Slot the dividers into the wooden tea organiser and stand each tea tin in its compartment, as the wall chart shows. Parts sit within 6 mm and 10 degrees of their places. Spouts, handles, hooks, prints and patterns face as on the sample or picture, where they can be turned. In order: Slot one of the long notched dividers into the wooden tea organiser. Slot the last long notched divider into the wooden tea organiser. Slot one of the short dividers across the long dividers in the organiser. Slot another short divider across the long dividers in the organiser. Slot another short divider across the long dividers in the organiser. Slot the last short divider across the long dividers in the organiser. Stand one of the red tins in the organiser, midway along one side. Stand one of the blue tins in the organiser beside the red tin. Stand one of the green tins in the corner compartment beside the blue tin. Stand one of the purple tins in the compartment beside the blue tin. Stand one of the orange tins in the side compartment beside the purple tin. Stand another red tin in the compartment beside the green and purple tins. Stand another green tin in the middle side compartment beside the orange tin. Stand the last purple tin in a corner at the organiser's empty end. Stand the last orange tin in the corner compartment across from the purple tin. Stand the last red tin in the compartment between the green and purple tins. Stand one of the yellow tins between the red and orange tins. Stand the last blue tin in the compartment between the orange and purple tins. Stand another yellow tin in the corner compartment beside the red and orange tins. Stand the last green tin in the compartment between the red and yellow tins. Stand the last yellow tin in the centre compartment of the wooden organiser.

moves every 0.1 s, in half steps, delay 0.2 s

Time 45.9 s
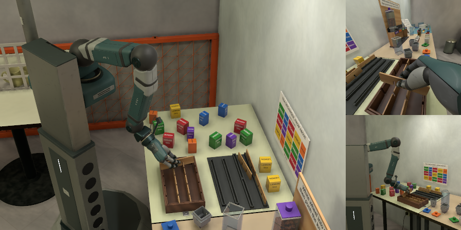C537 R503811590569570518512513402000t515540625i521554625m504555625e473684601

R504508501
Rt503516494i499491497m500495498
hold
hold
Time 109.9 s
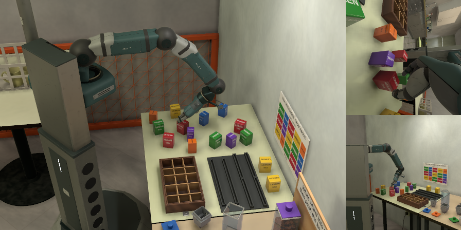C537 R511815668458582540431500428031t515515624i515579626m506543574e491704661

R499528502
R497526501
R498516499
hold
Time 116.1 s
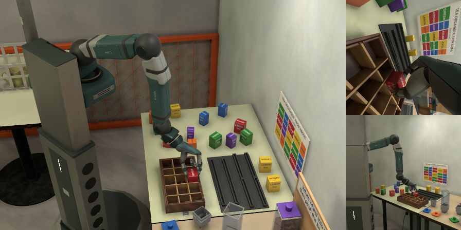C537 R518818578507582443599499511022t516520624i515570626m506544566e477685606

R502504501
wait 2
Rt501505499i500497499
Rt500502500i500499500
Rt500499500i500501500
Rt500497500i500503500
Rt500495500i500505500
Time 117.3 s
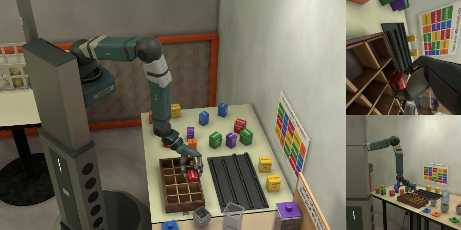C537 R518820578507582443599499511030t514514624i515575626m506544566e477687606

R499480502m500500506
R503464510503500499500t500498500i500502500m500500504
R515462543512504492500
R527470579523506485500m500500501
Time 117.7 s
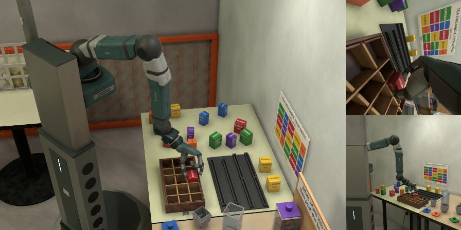C537 R519816579507583444599499511030t515516624i515578625m506544573e477683607

R535482602530508484500m500500501
R538492610534508484500
R539496612534508484500
R540496615536508484500
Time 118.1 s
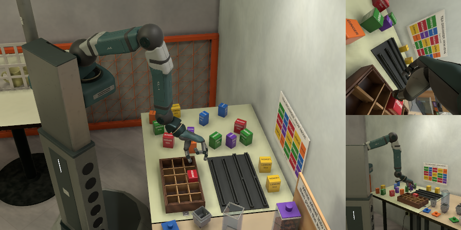C537 R526811599515591461599486504032t514514624i515579625m506544574e480679618

R540496617537508487500
R540496615539508489500
R542498616539508489500
R542498616540508492500
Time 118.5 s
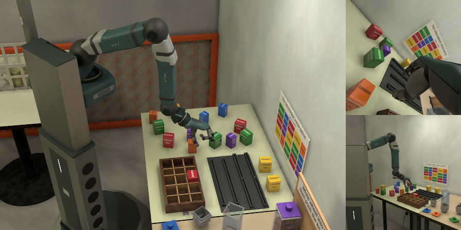C537 R535811624522596486597476492032t514514624i515579625m506544574e484679632

R540498617539508494500
R538498616539508494500
R539498614540508497500
R540498615541510499500
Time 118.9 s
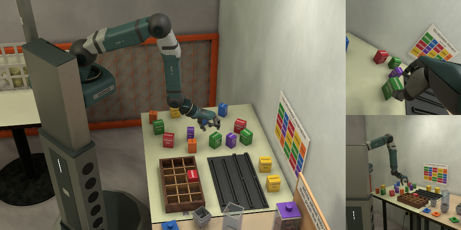C537 R544810650528595513595475479032t514514624i515579625m506544574e487681645

R540500615540510501500
R540500615540510501500
R540500615540510503500
R539500612539510505500
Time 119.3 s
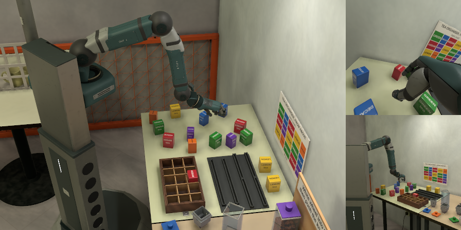C537 R553810675529587539593484466032t514514624i515579625m506544574e487685658

R535504602536510506500
R529508585531510504500
R518518552518506503500
R506528522508502501500
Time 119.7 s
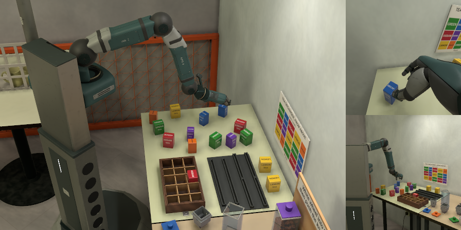C537 R561811698530575559590498457032t514514624i515579625m506544574e487692669

R500522504
R500512500
hold
hold
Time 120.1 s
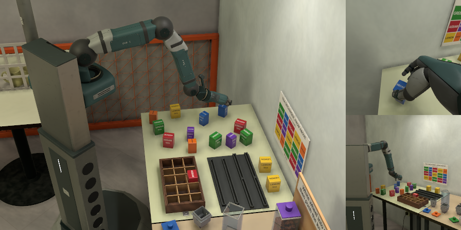C537 R562815701530573561590500456032t514514624i515579625m506544574e488697670

hold
R498512499
R497524501
R497528501
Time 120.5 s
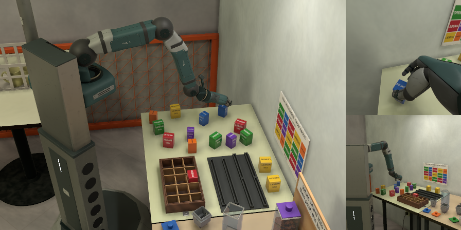C537 R562816701530573561590500456032t514514624i515579625m506544574e488698670

R500522500
R498514499
hold
hold
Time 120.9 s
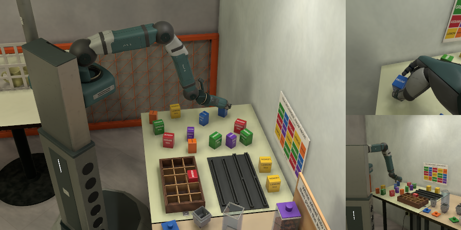C537 R561821701530573561590500456032t514514624i515579625m506544574e489702671

Rt500505500i500495500
hold
Ri500495500
Rt500504500i500494500
Rt500504500i500494500
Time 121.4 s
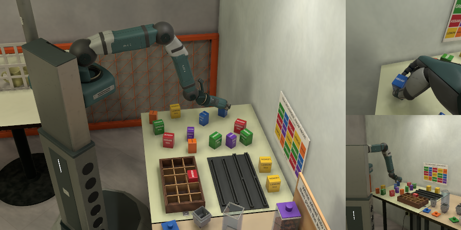C537 R561821701530573561590500456026t515518624i515575626m506544574e489702671

Ri500494500
Rt501502499i501497499
Rt501505499i501495499m500500497
hold
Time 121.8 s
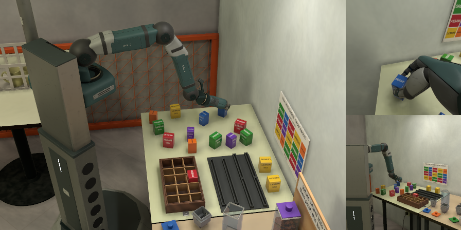C537 R561821701530573561590500456023t515519624i515572626m506544574e489702671

Rt500506499i500494499m500500497
Rm500500497
Rm500500497
hold
R500500500497498501500t501505500m500500497
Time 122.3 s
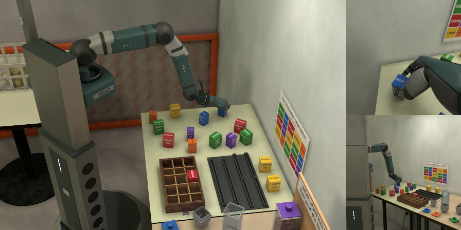C537 R561821701530573561590500456022t515520624i515571625m506544570e489702671

R502498501490494504500
R504496501480488507500
R505496504470478512500
R504498506461468512500
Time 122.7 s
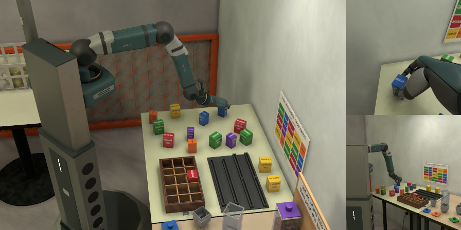C537 R562821701527577558591500459022t515520624i515571625m506544567e488701671

R504496506457462511500
R504496506460460510500
R504498506461458506500
R503498508462456502500
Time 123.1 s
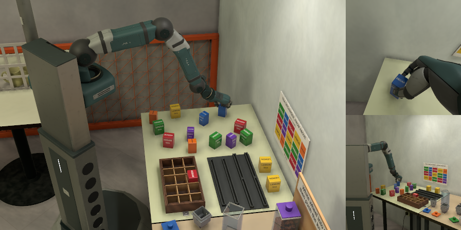C537 R562821701508592537598499482022t516520625i515571625m506544567e488697671

R502498507464454499500
R500500506465452495500
R500500506466452493500
R498500506468452489500
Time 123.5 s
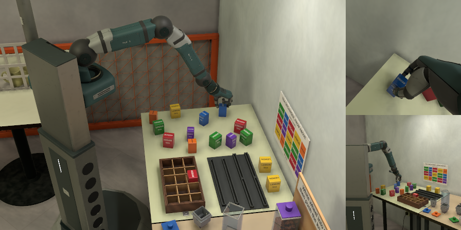C537 R562821702499599511599499516022t515520625i515571625m506544567e487696673

R496500505469454486500
R495502507470454484500t499506499
R496502505471454482500
R494504504470454477500
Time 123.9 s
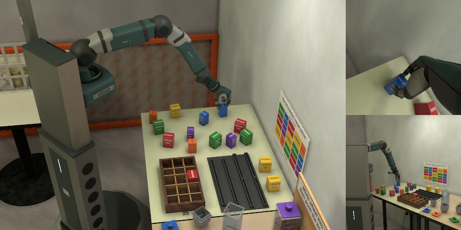C537 R562820702508599488587499550022t515520625i515571625m506544567e486696675

R492504503472456474500
R491504501473458470500
R491506501473462466500
R493506502474464462500
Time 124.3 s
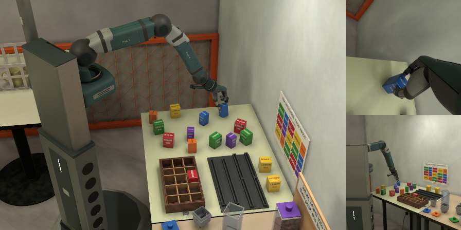C537 R562821702532591473565499576022t514520624i515571625m506544567e486696677

R494506500476468458500
R492504499476472456500
R492492499480478458500
R494472498486484464500
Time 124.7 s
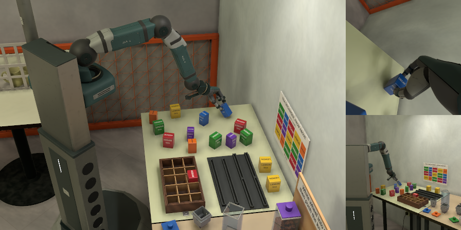C537 R561821702564571470543500590022t514520624i515571625m506544567e486701678

R494442493491492479500
R492420482498500495500
R480432447503510503500
R468456412504516506500
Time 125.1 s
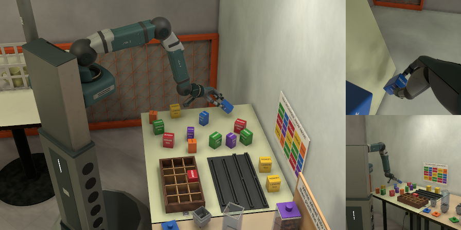C537 R560812701580553471534500594022t514520624i515571625m506544567e485694678

R463476393503520508500
R460488385504522510500
R457492382505526509500
R457492380505526509500
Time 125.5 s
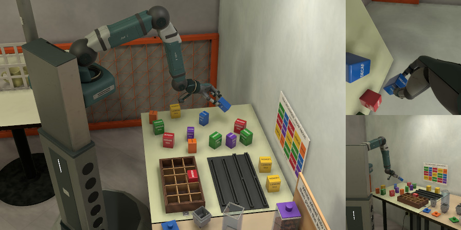C537 R552803683573557463545500589022t514520624i515571625m506544567e484683668

R457490380505528509500
R457490380505528509500
R457490380506530507500
R457492380508532507500
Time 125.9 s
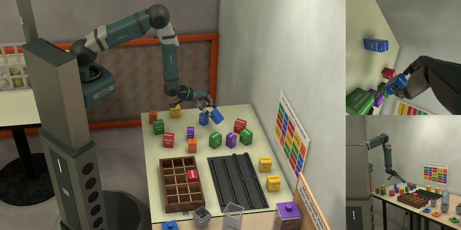C537 R542801658561564453561499579022t514520624i515571625m506544567e484676655

R457492380508532507500
R458490378506532507500
R458490378506534507500
R457492380508534507500
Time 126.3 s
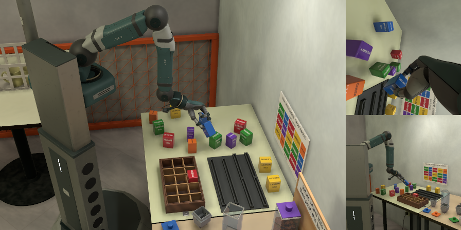C537 R532799633546569445578499563022t514520624i515571625m506544567e482672640

R457492380509534506500
R457490380507534505500
R461490388507532505500
R465494404506528502500
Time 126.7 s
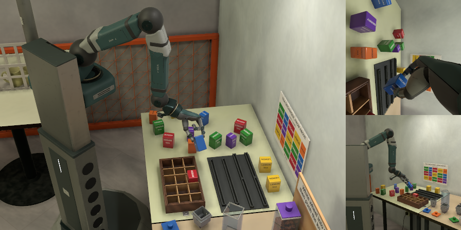C537 R522798607528575440591499541022t514520624i515571625m506544567e476667624

R476508437504518501500
R489520468502508501500
R496518488
R498510495
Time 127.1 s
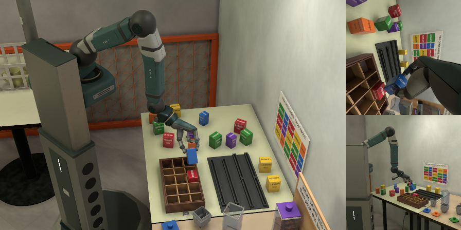C537 R516798591516578439597500525022t514520624i515571625m506544567e473668616

R499504497500500500500
hold
R500500500
hold
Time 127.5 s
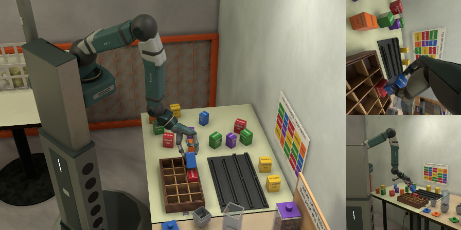C537 R515800590515578439597500524022t514520624i515571625m506544567e474669615

R501500503501500503500
R507502505508502507500
R513506510518506514500
R519510516529512524500
R523512522535514531500t502506499
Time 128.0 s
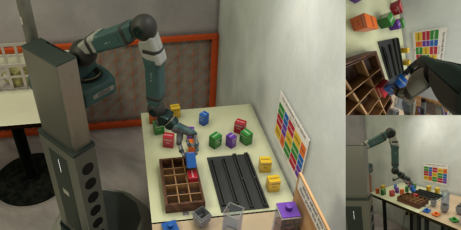C537 R516801590512581442597502523022t514520624i515571625m506544567e473668616

R519520516529514529500
R510528506520512521500
R504530500511508511500
R499524497
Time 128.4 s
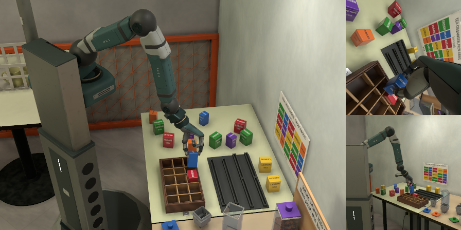C537 R519805594489591461597518515022t515521624i515571625m506544567e474668618

R495520496500502500500t500505499
R496516494
R496514490500502500500
R493510486500504500500
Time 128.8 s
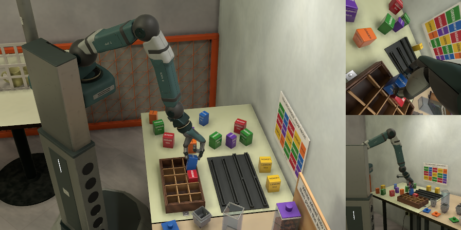C537 R519811594485592464597521513022t516520624i515571625m506544567e475671616

R491506484500504500500
R490506483500504500500
R491516486500504500500
R493524491
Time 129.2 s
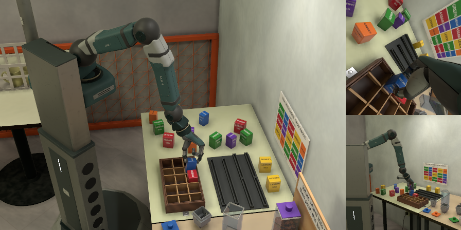C537 R518813591485592464597520510022t515521624i515571625m506544567e475673614

R498526495
R499526497
R499516497
R498506499
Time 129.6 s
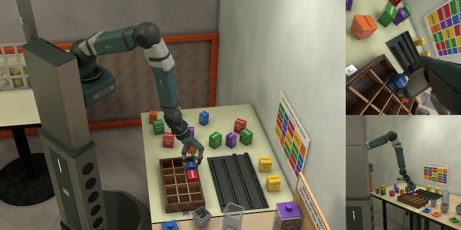C537 R517817590484592464597520509022t515520624i515571625m506544567e477678613

hold
hold
Rt501504500i501496500
Rt500501500i500499500
Rt500499500i500501500
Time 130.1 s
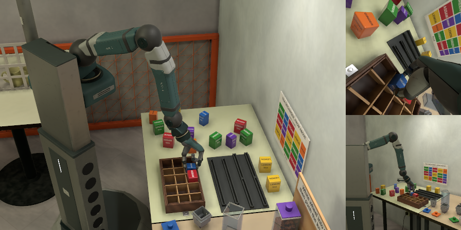C537 R517819590484592464598520509022t514520624i515571625m506544566e477678612

Rt500497500i500503500
Rt500496500i500504500
hold
hold
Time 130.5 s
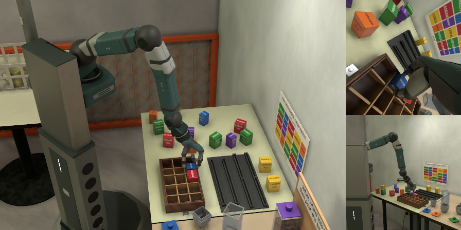C537 R517819590484592464597520509026t514517624i515573625m506544567e477678612

Rt500501500i500502500
R500498500
R500480500
R504464506503504497500t501499500i500503500m500500502
R518462531512520485500i500503500m500500505
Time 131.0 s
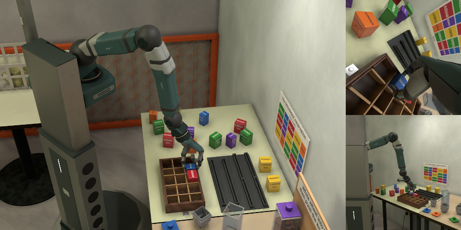C537 R517818590484592464597520509028t514516624i515576625m506544567e477677613

R534470556523536475500m500500506
R542480573531544469500m500500505
R544490578537546467500m500500503
R546496580539546466500
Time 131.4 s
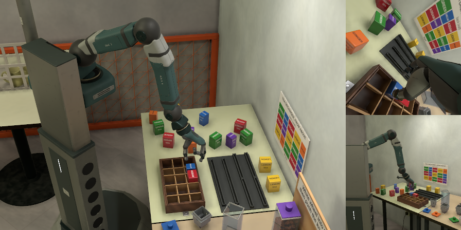C537 R522811598491597478599508492030t515515624i515578625m506543572e477672619

R543498582544544466500m500500501
R543498582546544466500
R544498580549540468500
R544500580551538469500
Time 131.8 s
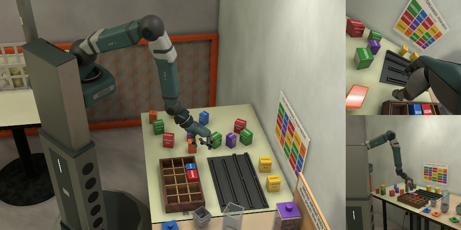C537 R533810616513599508591491459031t515515624i515578625m506543574e481675627

R543502577552536471500
R537508570549530474500
R530512559543524478500
R518520537527514487500
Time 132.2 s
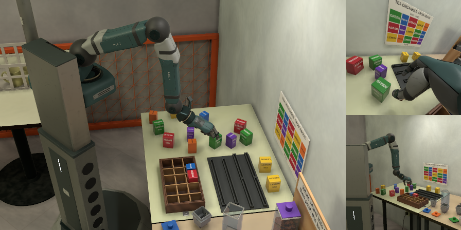C537 R543810634540585535573494432031t515515624i515578625m506543574e486683635

R507526516510506496500
R501522503
R500512500500500500500
hold
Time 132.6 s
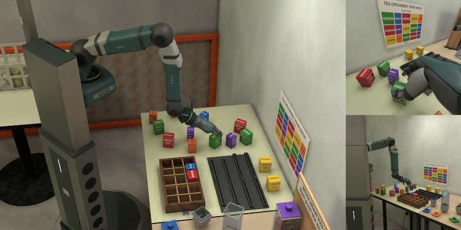C537 R547814641550574545567500426031t515515624i515578625m506543574e489690638

hold
hold
R500514500
R499528502
